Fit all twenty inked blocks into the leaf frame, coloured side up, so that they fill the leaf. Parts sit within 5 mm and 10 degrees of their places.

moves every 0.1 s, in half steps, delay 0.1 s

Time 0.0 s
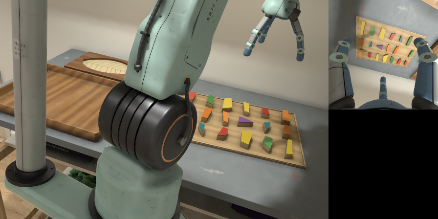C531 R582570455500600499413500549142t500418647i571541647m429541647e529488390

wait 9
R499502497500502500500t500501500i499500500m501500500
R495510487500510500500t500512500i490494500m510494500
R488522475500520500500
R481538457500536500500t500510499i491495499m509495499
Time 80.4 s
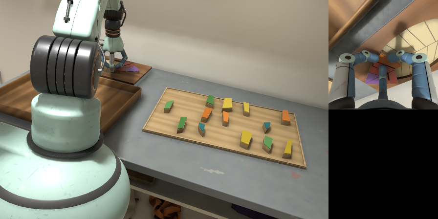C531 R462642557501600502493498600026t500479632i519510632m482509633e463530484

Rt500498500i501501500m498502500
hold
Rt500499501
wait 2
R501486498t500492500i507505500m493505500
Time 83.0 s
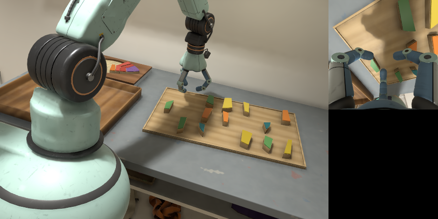C531 R543633502499600500521500402048t500468633i528516632m472516633e503509456

R572534452498576499500
R554534464498556499500
R537526475498540499500
R521520488499522497500
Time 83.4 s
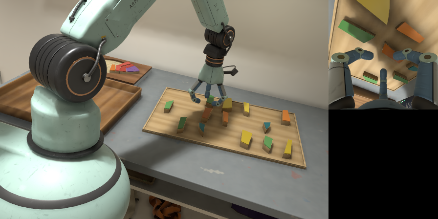C531 R556639494499600499475499403048t500468633i528516632m472516633e511514455

R509518494501510498500
R501514498
R500510500
hold
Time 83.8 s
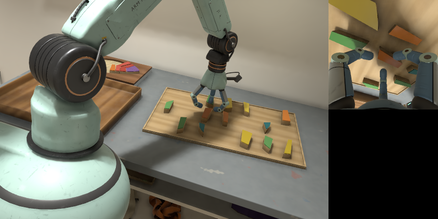C531 R557643493500600500471500404048t500468633i528516632m472516633e512516455

hold
hold
R500510500t500504500i496497500m504497500
R498520499
R498520499i496497500m504497500
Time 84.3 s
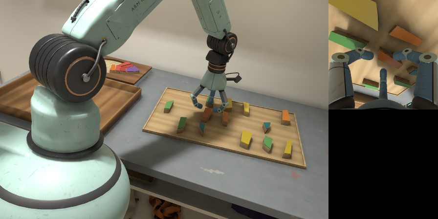C531 R557644493500600500471500404044t500470633i526515632m474515633e513517456

R500514500t500507500i496498500m505497500
Ri496498500m505498500
R500502500i496498500m505498500
Rt500503500i496498500m505497500
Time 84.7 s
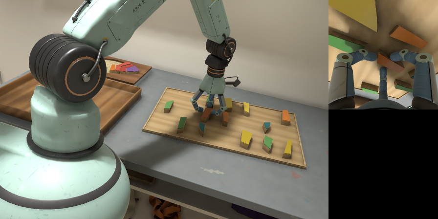C531 R557647493500600500471500404032t500477633i521512632m479512633e513519456

Rt500502500i496497500m504497500
Rt500503500i496497500m502499500
Rt500500499i498499499m502499498
Rt500501498i495498497m505497497
Ri496498497m505498497
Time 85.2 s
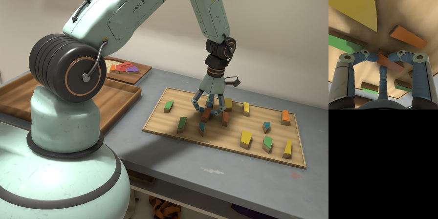C531 R557647493500600500471500404027t500478633i519511633m482510633e513519456

hold
hold
R500492500
R500482500
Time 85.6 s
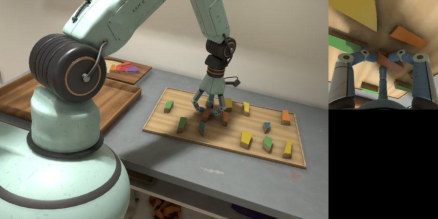C531 R557646493500600500471500404027t500478632i519510633m482510633e513518456

R500468500
R496462502500498500500
R485464514500486500500
R469466527499472502500
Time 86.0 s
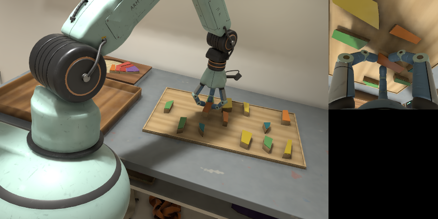C531 R555639494500600500475500403027t500478632i519510633m482510633e510514455

R446454546497454501500
R429446560499440502500
R415462573499430502500
R412488578499424502500i495498497m506499497
